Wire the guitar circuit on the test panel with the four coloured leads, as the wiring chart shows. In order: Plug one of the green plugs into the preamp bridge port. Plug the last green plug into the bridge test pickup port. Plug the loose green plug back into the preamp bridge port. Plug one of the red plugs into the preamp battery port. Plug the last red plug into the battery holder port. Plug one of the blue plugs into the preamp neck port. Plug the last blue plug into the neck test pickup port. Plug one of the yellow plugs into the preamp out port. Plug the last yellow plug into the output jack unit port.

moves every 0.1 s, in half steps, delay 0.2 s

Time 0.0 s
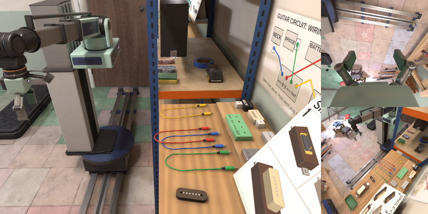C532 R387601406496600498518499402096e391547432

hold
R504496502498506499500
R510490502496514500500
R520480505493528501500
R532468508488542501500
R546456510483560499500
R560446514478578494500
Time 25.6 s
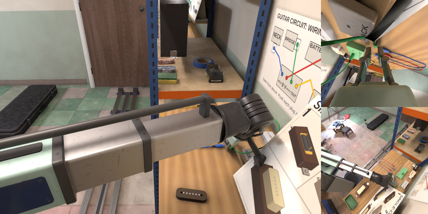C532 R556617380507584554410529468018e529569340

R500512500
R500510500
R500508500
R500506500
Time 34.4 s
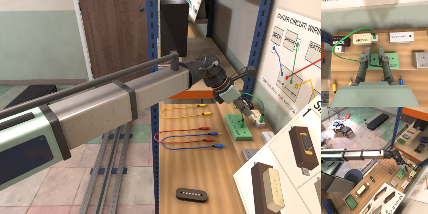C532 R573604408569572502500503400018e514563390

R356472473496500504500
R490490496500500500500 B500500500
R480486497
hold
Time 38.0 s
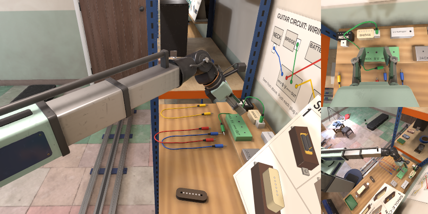C532 R568601410570571504501505400048e510562391

hold
R499500499
R490498496499500501500
R477494491497500506503
R456490484496500513500
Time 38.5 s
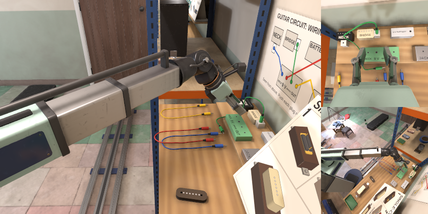C532 R568601409570571504501505400048e510562391

R438486477496498518506
R421482471494498523500
R413482468494498525500
R413482468494498525500
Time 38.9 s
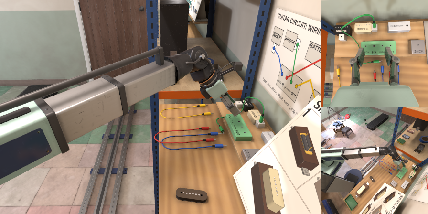C532 R561600407565576503501503400054e506559389

R417482470496498524504
R432486474496498521500
R449490483
R470494490499500510500
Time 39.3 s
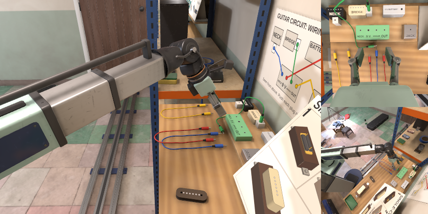C532 R548597402554584501502500400058e499553385

R483496494
hold
hold
hold
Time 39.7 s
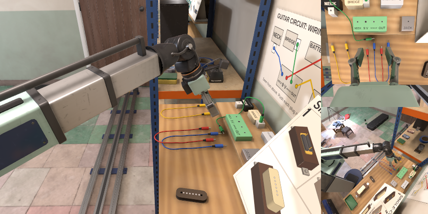C532 R543596400550587501503499400058e496550383

hold
R501504501492494500503
R506506503484486498492
R508512506467474498500
R511516509453462498482
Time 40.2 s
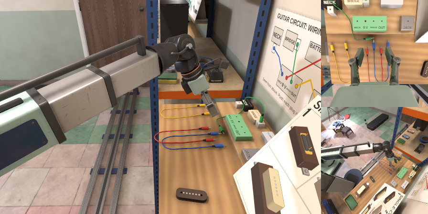C532 R542596400550587500504497400060e496550383

R515520513438450502500
R518524513425440509493
R521526516419436518500
R520528517416434526493
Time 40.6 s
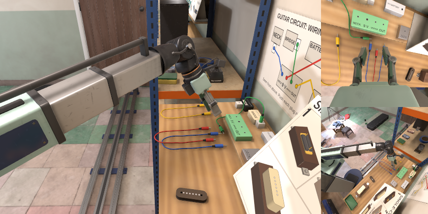C532 R544599401551585488525472407040e497552390

R520528517416436535500
R518528516418436545494
R518530516419438555500
R518530516425440563497
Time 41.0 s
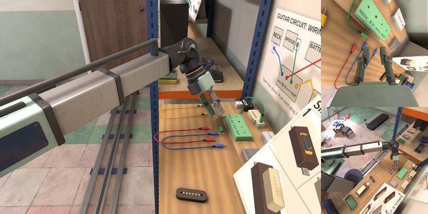C532 R548603404547582467559443443026e502557403

R518532516430442572500
R517534514437444576500
R515534516449450576500
R513532513458458572500
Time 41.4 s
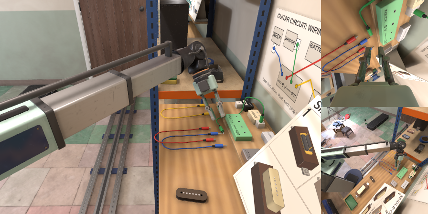C532 R550608406533578447589455490020e513563417

R510524510473468558500
R507518507483478542500
R504510504490488527500
R501506501494494514500
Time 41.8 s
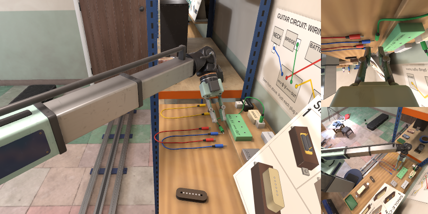C532 R552613408518575436598492518020e524570426

hold
hold
hold
hold
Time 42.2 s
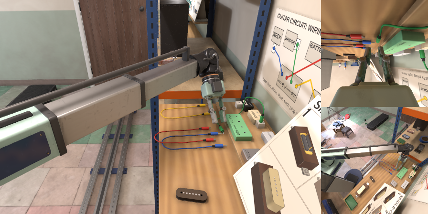C532 R553614408514574434598501522020e527571428

R501504501501502496497
R503508503501502493507
R506512503503504489500
R506514503503504489500
R506510503
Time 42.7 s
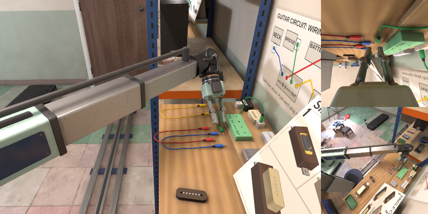C532 R553615409515574434598499521017e527572428

hold
hold
hold
hold
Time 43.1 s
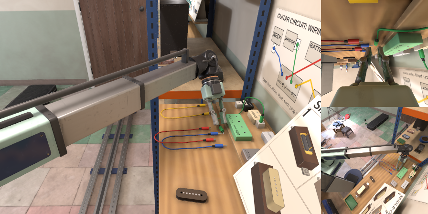C532 R554616409517574435598494520017e526573428

hold
R500504500
R500508500
R500512500
R500514500
R500514500
R500512500
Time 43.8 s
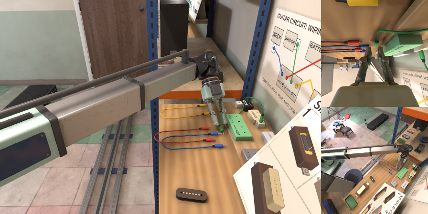C532 R554617409517574435598494520017e527574428

R500510500
hold
R500508500500500500483
R500500500
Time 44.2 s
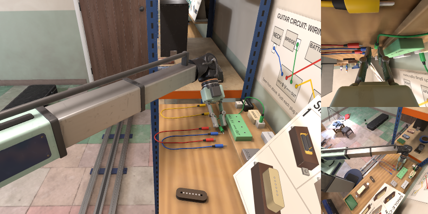C532 R554619409517574435598494520017e527576428

R500500500
hold
hold
hold
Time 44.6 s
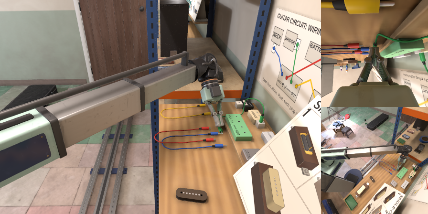C532 R554619409518574435598494520000e526576428

hold
R500494500
R500488500500500500518
R503486500500496503500
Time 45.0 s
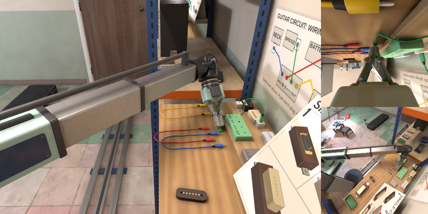C532 R554619409517574435598494520000e527576428

R504490499500494506500
R504494499
R503498500500496503500
hold
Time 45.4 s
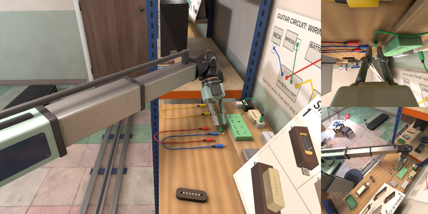C532 R554617409518574435598495521018e527574428

hold
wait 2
R501504499501502499500
R503506500
R503508500500502497500
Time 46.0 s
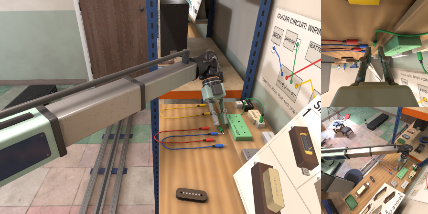C532 R554617409518574435597496523018e527574428

R503510500500502497500
R503512500
R500514500
R500514500
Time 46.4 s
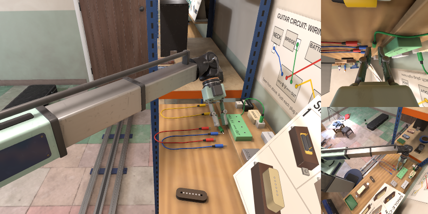C532 R555618409518574435598495522018e527575428

R500514500
R500510500
R500508500
hold
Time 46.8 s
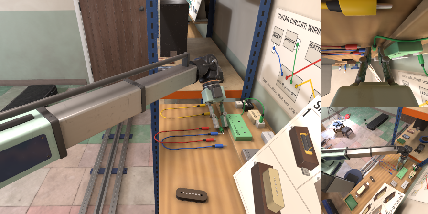C532 R555620409518574435598495521018e527577428

R500502500500500500482
hold
hold
hold
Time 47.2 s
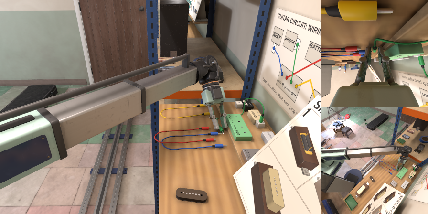C532 R555621409518574435598495521017e527578428

hold
hold
R500490500501502496500
R500476500503504492500
R500458500506510480500
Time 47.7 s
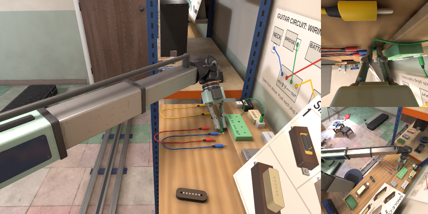C532 R555621409518574435598495521011e527578428

R501442499510516468500
R503432494517526449500
R504428490527534431500
R506434486543544415500
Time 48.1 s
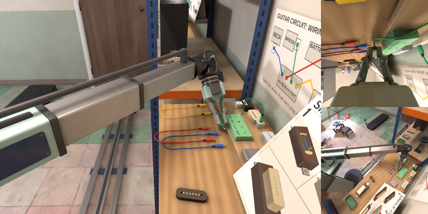C532 R555615409523574437597483515011e525573427

R509444483557550407500
R511452480571554404500
R516460479586556407500
R520470480598556414500
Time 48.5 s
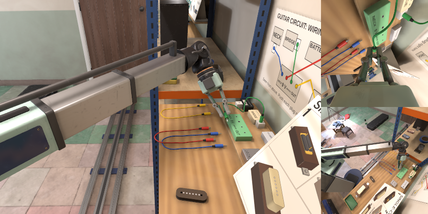C532 R556604407543573446579442484011e516564421

R524480482607556423500
R528488483615554437500
R530496485618550449500
R531506483611544464500
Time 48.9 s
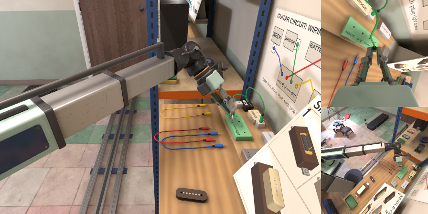C532 R560600404563570468535437431011e507561406

R531516486598536477500
R530526490574526486500
R525534495551518492500
R520532497528510497500
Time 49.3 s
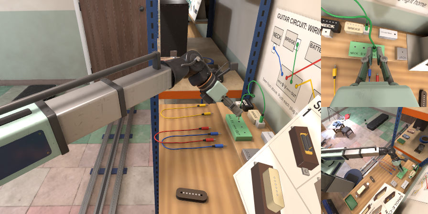C532 R565601401573568493506483402011e504563390

R514526497
R507516499
R503510500
hold
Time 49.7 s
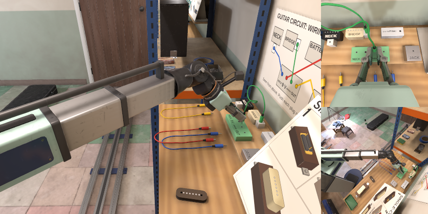C532 R568606401574567500500500400011e506567385

hold
hold
hold
hold
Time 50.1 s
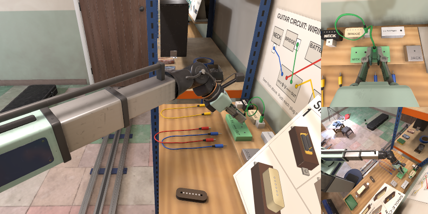C532 R568606401574567500500500400011e506568385

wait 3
R500506500
R501512499
R501516499
R501514499
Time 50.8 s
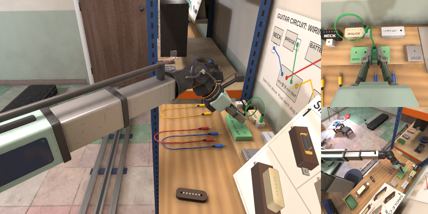C532 R568607401574567500500500400011e506568385

R500512500
R500512500
hold
hold
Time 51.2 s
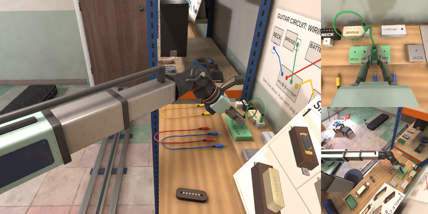C532 R568609401574567500500500400011e507570385

hold
hold
R500508500
R500514500
R500518500
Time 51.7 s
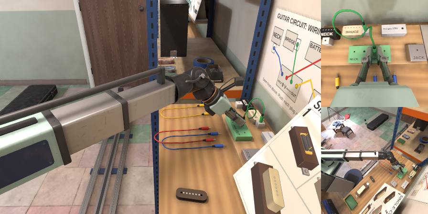C532 R568610401574567500500500400011e507571385

R500520500
R500524500
R500526500
hold
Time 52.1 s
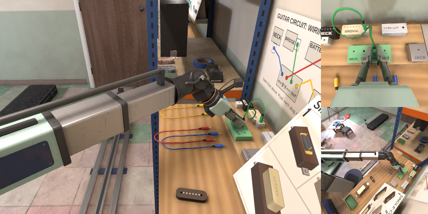C532 R568611400575566500500500400011e506573384

hold
R500512500
R500506500
R500502500
